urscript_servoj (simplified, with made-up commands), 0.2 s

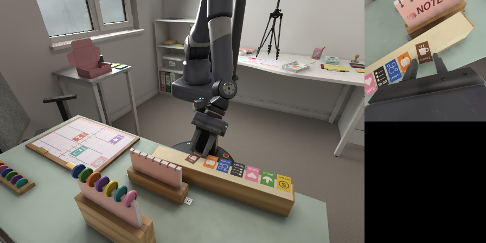R joints -39 51 101 87 -29 135, 510 224 863, 64 -11 -76, -17 -99 0, 42. Torso joints 540. Base. Camera 977 420 1293, -74 -41 -53, -48 88 -1
servoj([-0.6743, 0.8971, 1.7641, 1.5110, -0.5007, 2.3480])
rq_move(157)
set_torso([0.540])
set_base([0.000, 0.000, 0.0000])

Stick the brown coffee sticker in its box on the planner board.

servoj([-0.6759, 0.9095, 1.7628, 1.4921, -0.5017, 2.3710])
